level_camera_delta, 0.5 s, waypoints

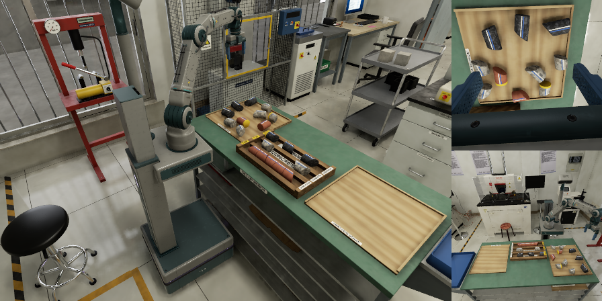R 57 500 1616, 7 100 4, 77 -8 64, 110. Base. Camera 886, -1 60 80, 100 1 0

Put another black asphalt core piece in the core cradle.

R516541511498473500455
